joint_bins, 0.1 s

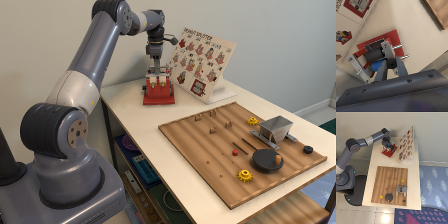R joints -31 64 32 0 84 74, 612 337 1004, 0 0 -100, -68 -73 0, 26. Torso joints 550. Base. Camera -42 -532 1423, 54 67 -51, 76 -65 -3

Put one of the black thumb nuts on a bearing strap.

128 128 128 128 128 168 0 128 128 128 128
